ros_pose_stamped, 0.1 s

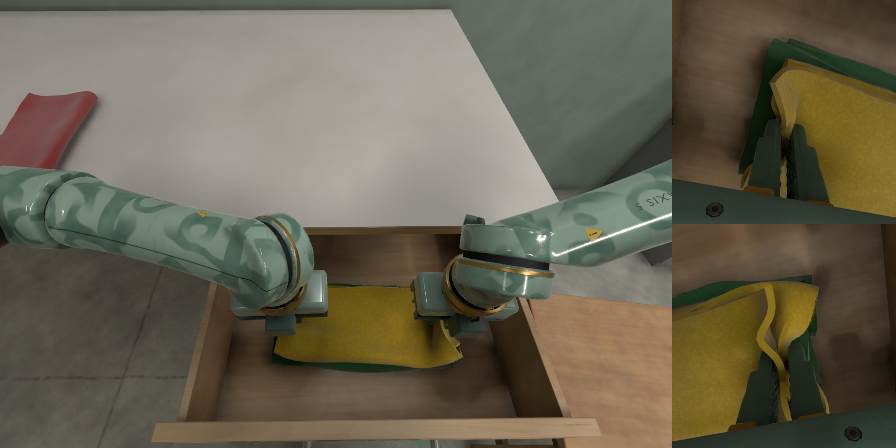R 389 -154 708, 8 1 -100, -1 -100 -1, 10. L 392 66 707, 9 0 -100, 4 -100 0, 7. Base. Head 0 54. Camera 234 0 1164, 58 0 -81, 0 -100 0
right_pose: {position: {x: 0.3891, y: -0.1541, z: 0.7078}, orientation: {x: -0.999, y: 0.007, z: -0.040, w: 0.003}}
right_gripper: {position: 0.0097}
left_pose: {position: {x: 0.3925, y: 0.0664, z: 0.7072}, orientation: {x: 0.999, y: 0.021, z: 0.044, w: 0.000}}
left_gripper: {position: 0.0066}
base: {forward: 0.0000, left: 0.0000, turn_left: 0.000}
head: {pan: -0.001, tilt: 0.948}

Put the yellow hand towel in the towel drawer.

right_pose: {position: {x: 0.3886, y: -0.1551, z: 0.7073}, orientation: {x: -0.999, y: 0.003, z: -0.039, w: -0.001}}
right_gripper: {position: 0.0497}
left_pose: {position: {x: 0.3930, y: 0.0663, z: 0.7067}, orientation: {x: 0.999, y: 0.021, z: 0.044, w: 0.000}}
left_gripper: {position: 0.0466}
base: {forward: 0.0002, left: -0.0001, turn_left: 0.000}
head: {pan: -0.001, tilt: 0.950}
